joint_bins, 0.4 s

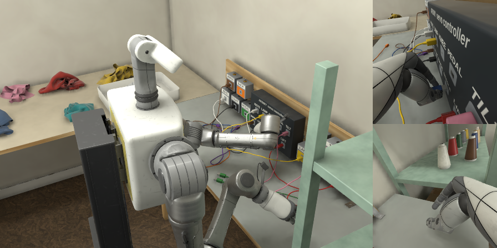R joints -1 5 -44 120 -50 -94 121, 502 -140 923, 68 18 -71, 26 -97 0, 12, tips 15 31 134, 17 71 135, 7 47 80, -11 43 71. L joints 30 25 -33 87 -8 -108 140, 678 349 877, 47 10 -88, 22 -98 0, 1, tips 17 -39 134, 17 -64 136, 7 -49 68, -11 -47 60. Torso joints 790. Base. Camera -159 -1010 1916, 26 81 -52, 94 -33 -4

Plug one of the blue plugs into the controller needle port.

128 128 128 128 128 128 128 30 128 128 128 128 128 128 128 128 128 128 128 128 130 128 128 124 129 130 128 1 130 121 124 130 135 123 128 128 128 128 128 128 128 128 128 128
